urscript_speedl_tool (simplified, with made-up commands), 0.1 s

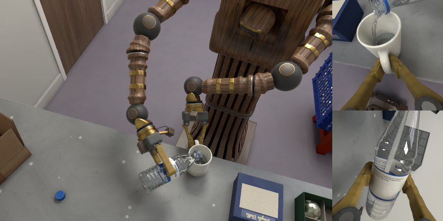R 41 765 349, 49 31 -82, 18 -95 -25, 56. L 146 829 486, 7 67 -74, -99 0 -10, 6. Camera 888, 4 79 61, 100 -5 0

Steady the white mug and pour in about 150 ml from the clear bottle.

right: speedl(in_tool([0.000, 0.000, 0.000, 0.00, 0.00, 0.00]), a=5)
right: rq_move(117)
left: speedl(in_tool([0.000, 0.000, 0.000, 0.00, 0.00, 0.00]), a=5)
left: rq_move(243)
